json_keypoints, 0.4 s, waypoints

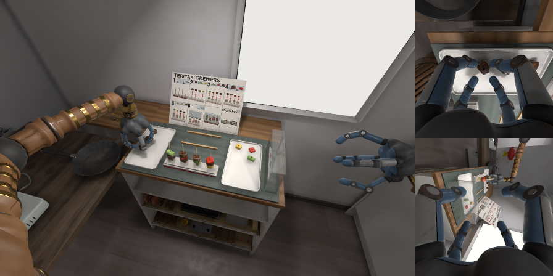R 561 -391 261, 12 94 -33, 73 14 67, 112, tips 0 -66 179, 66 0 179, 0 66 178, -66 0 178. L 740 426 57, 0 0 -100, 79 61 0, 46, tips 0 33 179, 33 0 179, 0 -33 179, -33 0 179. Base. Head 7 45. Camera 117 9 759, 70 9 -71, 12 -99 0
{"right": {"points": [546.9, -503.8, 299.8, 513.1, -400.6, 216.5, 609.4, -382.1, 304.6], "thumb": [0.0, -65.5, 178.6], "index": [65.8, 0.0, 178.7], "middle": [0.0, 65.8, 178.4], "ring": [-65.8, 0.0, 178.4]}, "left": {"points": [740.4, 425.7, 176.7, 766.7, 445.9, 56.7, 713.9, 405.6, 56.7], "thumb": [0.0, 33.0, 178.8], "index": [33.0, 0.1, 178.7], "middle": [0.3, -33.0, 178.7], "ring": [-33.0, 0.3, 178.8]}, "base": [0.0, 0.0, 0.000], "head": [0.121, 0.779]}

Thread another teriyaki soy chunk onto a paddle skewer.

{"right": {"points": [547.0, -503.7, 299.7, 513.3, -400.5, 216.5, 609.4, -382.0, 304.4], "thumb": [0.0, -65.2, 178.6], "index": [66.1, 0.0, 178.4], "middle": [0.0, 66.1, 178.4], "ring": [-66.1, 0.0, 178.4]}, "left": {"points": [739.7, 424.8, 152.5, 765.9, 444.8, 32.5, 713.2, 404.6, 32.6], "thumb": [0.0, 33.1, 178.8], "index": [32.6, 0.1, 178.8], "middle": [0.3, -33.1, 178.6], "ring": [-33.1, 0.3, 178.7]}}
